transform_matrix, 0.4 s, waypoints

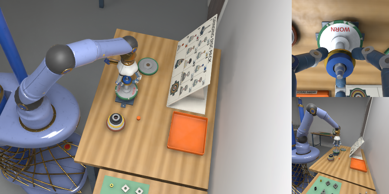R 409 239 135, 0 0 -100, 49 87 0, 44, tips 0 -30 146, 25 14 146, -27 17 146. Base. Camera 559 -595 1402, -3 52 -86, 98 19 8
matrix: -0.871 0.491 -0.002 0.409 0.491 0.871 0.001 0.239 0.002 0.000 -1.000 0.135; gripper: 0.044; thumb: 0.000 -0.030 0.146; index: 0.025 0.014 0.146; middle: -0.027 0.017 0.146
base: 0.000 0.000 0.000

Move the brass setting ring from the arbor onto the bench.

matrix: -0.871 0.491 -0.004 0.409 0.491 0.871 -0.001 0.211 0.003 -0.003 -1.000 0.200; gripper: 0.029; thumb: 0.000 -0.019 0.143; index: 0.013 0.008 0.142; middle: -0.014 0.008 0.141
